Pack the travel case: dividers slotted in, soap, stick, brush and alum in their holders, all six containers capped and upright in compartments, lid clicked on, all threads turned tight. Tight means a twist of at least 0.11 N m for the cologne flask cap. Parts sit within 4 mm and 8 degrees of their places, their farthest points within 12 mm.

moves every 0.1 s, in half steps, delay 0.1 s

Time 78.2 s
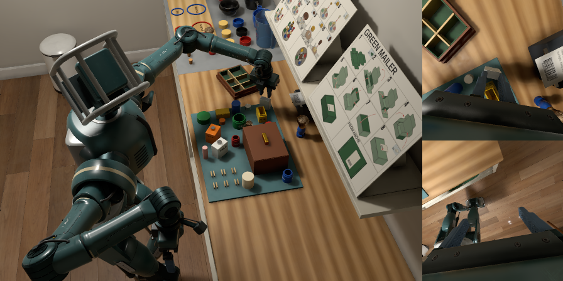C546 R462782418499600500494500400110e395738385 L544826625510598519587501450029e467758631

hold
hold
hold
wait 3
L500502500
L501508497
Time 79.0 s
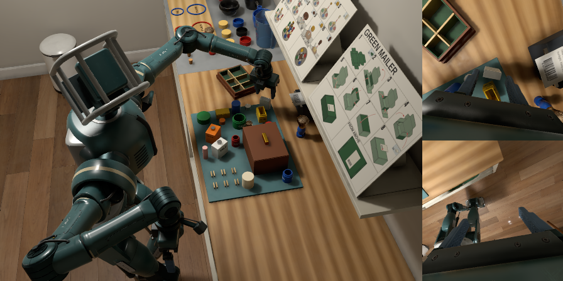C546 R462782418499600500494500400110e395738385 L544826625510598519587501450058e467758631

L501518497501500497500
L499528498
L498530501
L500522500
L502514499
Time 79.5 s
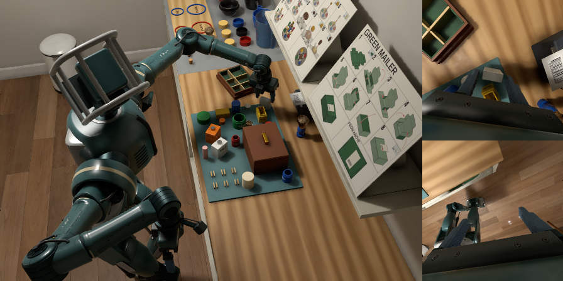C546 R462782418499600500494500400110e395738385 L544832625511597520587500450058e467760631

hold
hold
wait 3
L500500500500500500460
L500500500500500500460
L500500500500500500460
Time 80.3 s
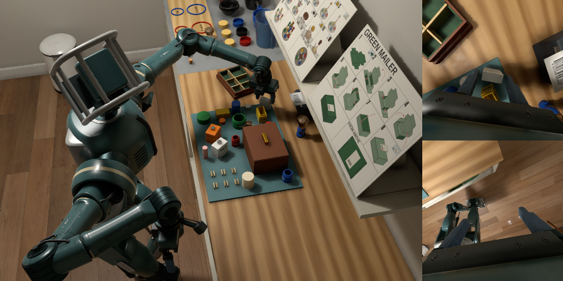C546 R462782418499600500494500400110e395738385 L545833625512597520587500450054e467761630

L500500500500500500460
L500500500500500500490
L500500500500500500490
L500492500500500500490
L500476500
L499454498500504500500
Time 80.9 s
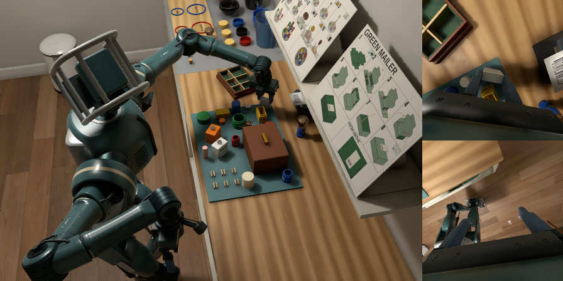C546 R462782418499600500494500400110e395738385 L545832625511597520587500450043e467761630

L496432490500518500500
L494422478500536500500
L490434464501558502500
L487456456501572502500
L485478453501580502500e478492514
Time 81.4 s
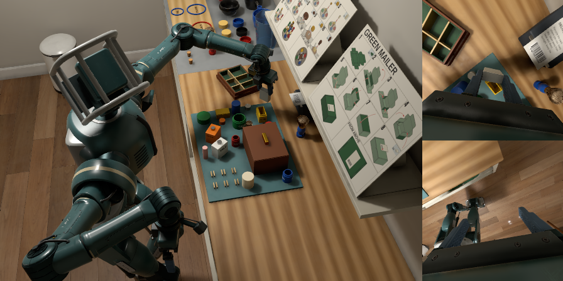C546 R462782418499600500494500400110e395738385 L543817621516597516571500430043e463756633

L484498456498576501500e481496512
L488516461498564501500
L491526470500546500500
L495530484500526500500
L497524495500510500500
